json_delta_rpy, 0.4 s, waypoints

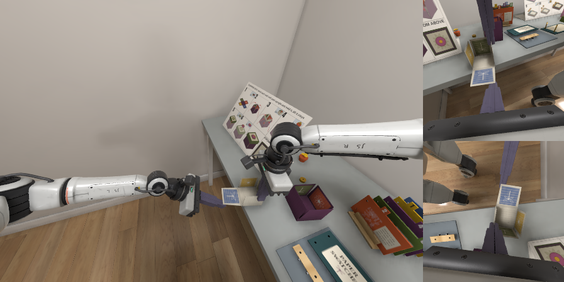R 419 -128 848, -2 0 -100, 99 17 -2, 0. L 407 4 778, 14 -78 -62, -99 -17 0, 0. Base. Camera 154 11 1315, 75 10 -65, 13 -99 0

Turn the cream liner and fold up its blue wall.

{"right": {"position": {"x": -0.2, "y": -0.1, "z": -0.2}, "rotation": {"roll": 0.0, "pitch": 0.1, "yaw": -0.1}}, "left": {"position": {"x": 2.8, "y": -18.4, "z": 39.1}, "rotation": {"roll": -0.1, "pitch": 0.0, "yaw": -0.1}}}
